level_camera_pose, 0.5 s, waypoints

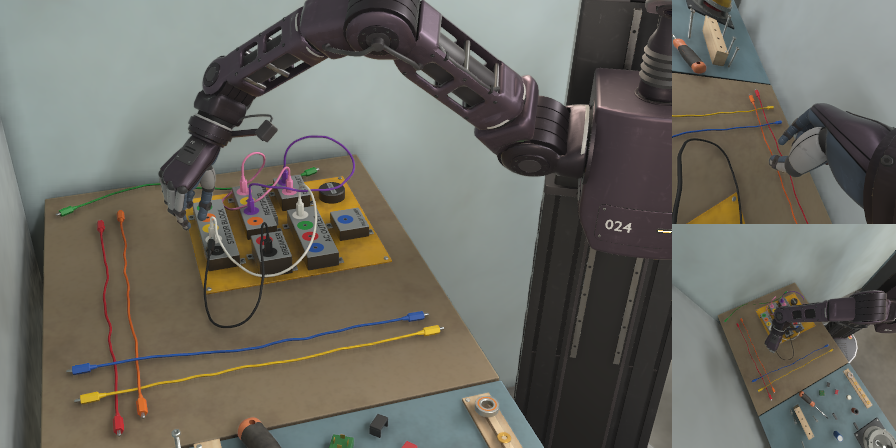R -212 655 1022, -4 100 1, -63 -2 -78, 9, tips 12 24 104, 13 54 105, 5 37 62, -8 34 55, -18 33 50. Base. Camera 829, -1 55 84, 100 1 0
R447664505496600501437498422009t500500500i500500500m500500500r500500500l500500500 B500500500

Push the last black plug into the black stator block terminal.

R446667518483593534409498459009t500500501m500499499l500500499
